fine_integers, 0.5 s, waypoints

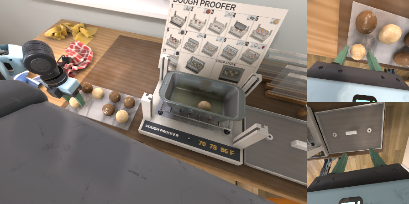R 432 -412 214, 10 2 -100, 18 -98 0, 66. L 324 438 42, -1 0 -100, 9 -100 0, 56. Base. Head 24 57. Camera 168 28 502, 50 22 -84, 40 -91 0
43242,-41163,21421,-31143,-2854,-1535,6554,32403,43801,4211,31375,1481,-118,5592,0,0,0,4163,9905

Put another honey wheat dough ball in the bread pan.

43236,-41188,21473,-31143,-2854,-1535,6554,32382,43811,4196,31420,1376,37,5292,2,2,2,3996,9861
